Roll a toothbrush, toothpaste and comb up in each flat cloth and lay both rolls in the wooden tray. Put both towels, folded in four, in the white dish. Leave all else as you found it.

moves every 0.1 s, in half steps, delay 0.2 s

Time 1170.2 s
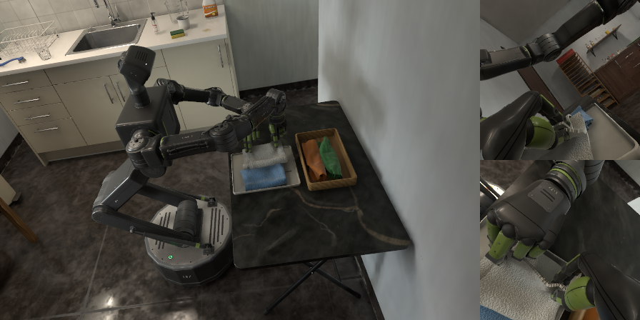C541 R505739540500582443500557582001t515537625i524552626m506554626r490543556l478542551e458684491 L475740538500568427500573568001t514465626i525449626m506447627r490457556l478459551e428733645

hold
hold
hold
L499498499
hold
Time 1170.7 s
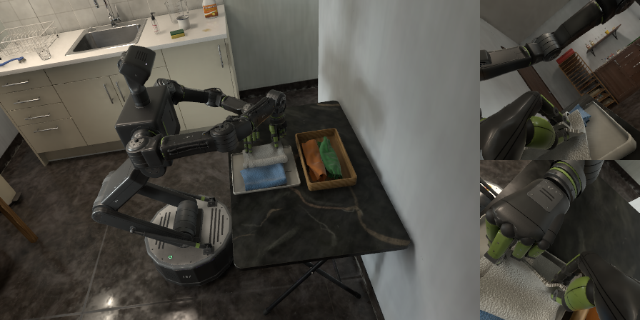C541 R505740540500582443500557582001t515537625i524552626m506554626r490543556l478542551e458684492 L475741539500568427500573568001t514465626i525449626m506447627r490457556l478459551e428734645

R498498496
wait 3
R500502503 L497504503
R499508507 L497508509
R497510509 L498508511
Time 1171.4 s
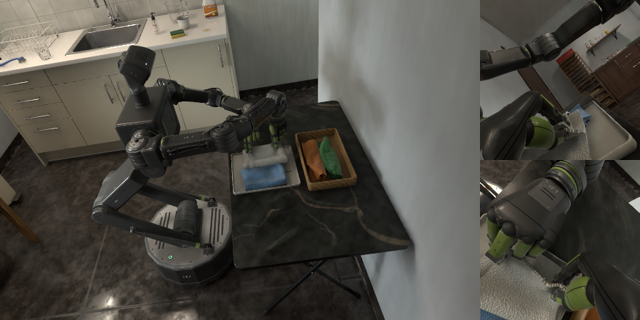C541 R505740540500582443500557582001t515537625i524552626m506554626r490543556l478542551e459685492 L475741539500568427500573568001t514465626i525449626m506447627r490457556l478459551e428734645

R499510507 L498508511
R499508507e499500510 L497508509
R499508507 L499508507
R499506507 L497508506
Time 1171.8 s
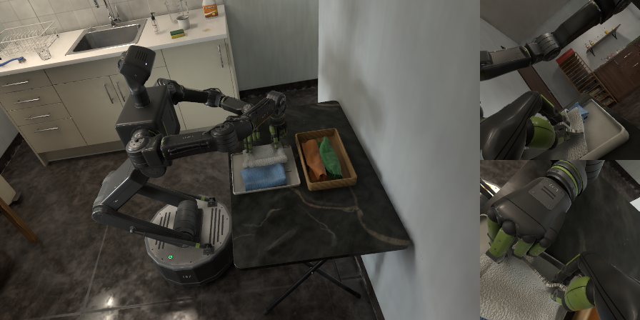C541 R505743542500582443500557582001t515537625i524552626m506554626r490543556l478542551e459686494 L475744541500568427500573568001t514465626i525449626m506447627r490457556l478459551e426735646

R499510504 L497508506
R499508504 L499506504
R499506504 L499506504
R499506504 L499506504
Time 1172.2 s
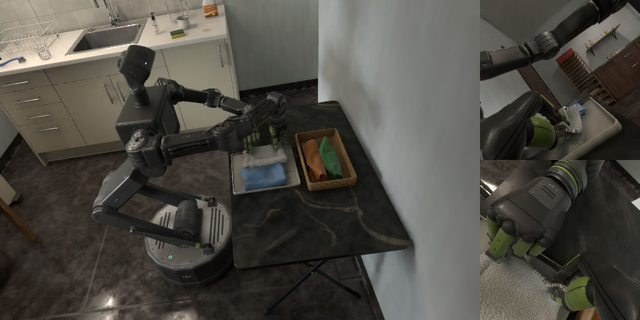C541 R505745544500582443500557582001t515537625i524552626m506554626r490543556l478542551e459687496 L475746543500568427500573568001t514465626i525449626m506447627r490457556l478459551e424736647

R497506503 L497506503
L496504502
R499500499
L499498499
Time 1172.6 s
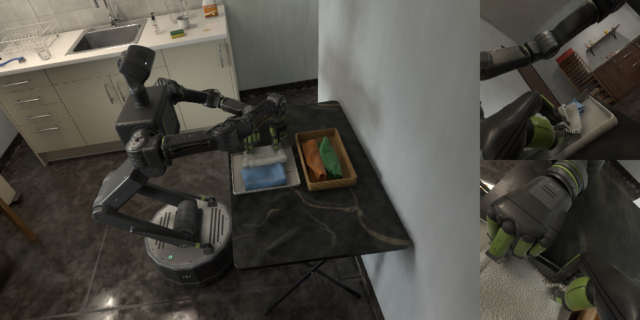C541 R505747545500582443500557582001t515537625i524552626m506554626r490543556l478542551e458688497 L475747544500568427500573568001t514465626i525449626m506447627r490457556l478459551e424736647

hold
Rt501516495 Lt502481494
R498494493t501510496i499498498m500497497r500499502l500499501 L498496493t501487496i498502499m500503497r500501502l500500501
R500492489t501499499i500508500m500507499r500498506l501498505 L498494490t501500498i500491501m500493498r500502506l501501503
R498492487t500491499i500514500m500513499r500499506l500499506 L497492489t501508498i500485500m500486499r500503507l501502507
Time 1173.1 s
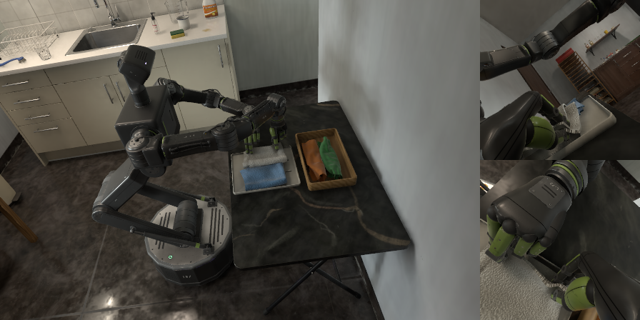C541 R505747545500582443500557582001t515537625i524552626m506554626r490543556l478542551e459688496 L475747544500568427500573568002t514465626i525449626m506447627r490457556l478459551e424736647

R498494490t500488500i499515500m500513500r500498508l501498507 L498492490t501509498i500483499m500486499r500501507l500502505
R498494493i499510500m500509500 L498492493t501509499i499486498l500501503
R497494494t500495500i500503500m500503500 L498492496t500504500i499494499m500497500r500499503l500500502
R498494496t500499500 L499492499i500499500r500500502
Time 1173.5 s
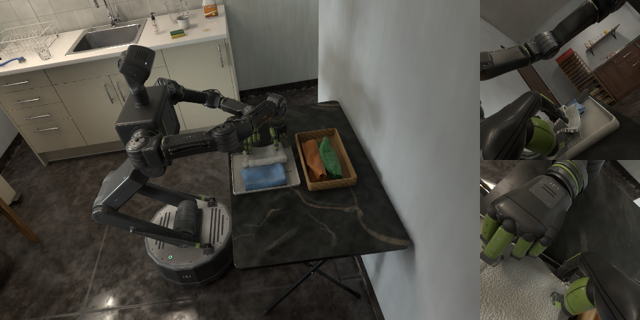C541 R505746543500582443500557582023t515528624i524567626m506566626r490541564l478539558e459687494 L475746542500568427500573568022t515472624i524436626m507434625r490460564l479461557e425736646

R497494497t500497500i500502500m500502500l500500501 L499494499t500503500i500498500m500498500l500500502
R497494500 L500494500
R497494503t500498500 L499494501t500502500i500498500
R497496506m500501500 L499494507
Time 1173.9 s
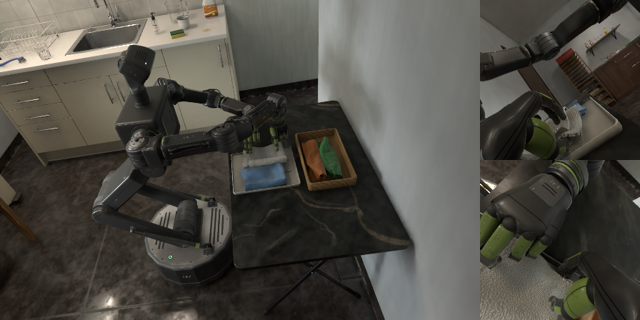C541 R505745543500582443500557582029t515525624i524569626m506569625r490540566l479539559e459687494 L475745542500568427500573568029t515475624i524431625m507431625r490460566l478461559e425736646

R497496509 L499494510
R499496510 L498494511
R499496510t500498500i500501500m500502500 L499494513t500502500i500498500m500498500
R499496513 L499496516e499492513
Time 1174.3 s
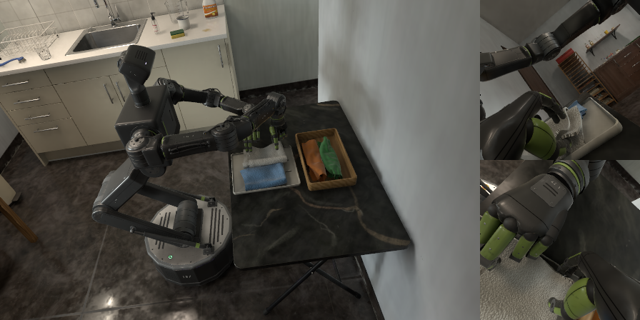C541 R505745544500582443500557582032t515523624i523570626m506570625r490540566l478539560e458687496 L475744544500568427500573568032t515477624i524430625m507430625r490460566l478461559e424735648

R498494517 L498496517i500499500
R498492520 L498494517
R498492520 L498492520
R499492518 L498492520
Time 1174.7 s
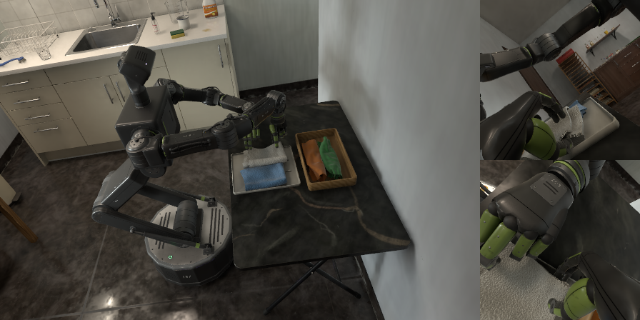C541 R505744548500582443500557582035t515522624i523571626m506572626r490540566l478539560e458687501 L475744548500568427500573568035t515478624i524428625m507428625r490460566l478461559e423734650

R499490518 L498492520
R498484514 L498488520
R498478511 L496482521
R499470510 L496476521
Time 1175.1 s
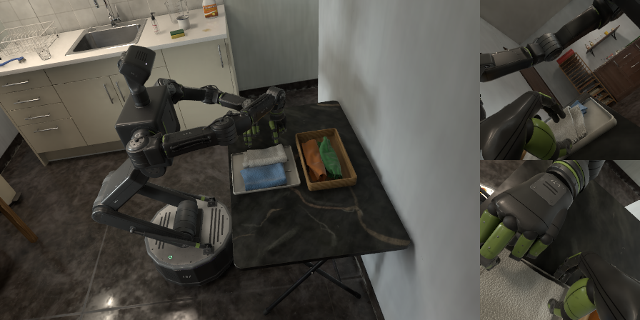C541 R505743553500582443500557582035t515522624i523571626m506572626r490540566l478539560e457686505 L475742553500568427500573568035t515478624i524428625m507428625r490460566l478461559e421732653

R498464511 L495470520
R496456510 L495464520
R497454506 L493462519
R497470503 L495476511
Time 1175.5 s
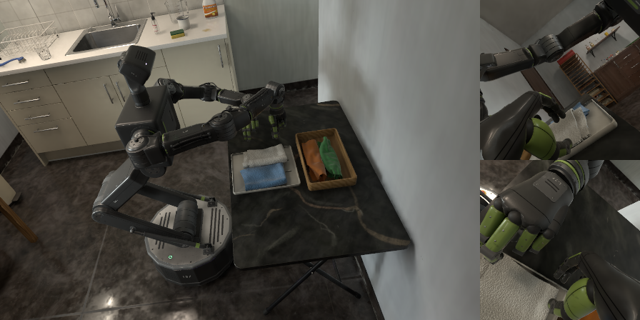C541 R505736555500582443500557582035t515522624i523571626m506572626r490540566l478539560e456683509 L474737558500568427500573568035t515478624i524428625m507428625r490460566l478461559e420729657

hold
hold
L498498496
R498496496t500506500i500494500m500495500 L498496493t500495500i500505500m500505500
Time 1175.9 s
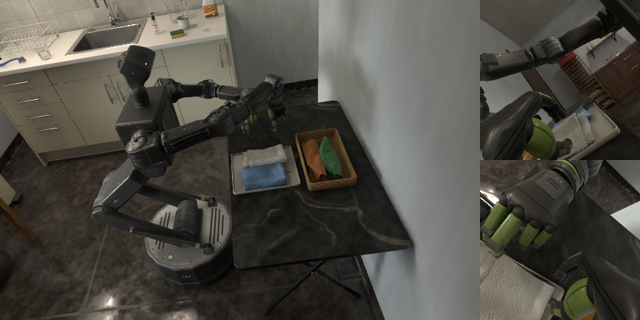C541 R505731556500582443500557582035t515522624i523571626m506572626r490540566l478539560e456681511 L473733560500568427500573568035t515478624i524428625m507428625r490460566l478461559e419728658

R499486483503500500500 L502484477506500500500e521484495
R499476469507500501500i500494500m500495500 L504472457511500500500i500505500e539472488
R502476460508500500500i500498499m500499499 L506470447514500500500t500496500i500504500m500504500
R502480460508500500500t501506499i500496499m500497499r500500499l501501499 L506476447514500500500t500501500i500501500m499500500
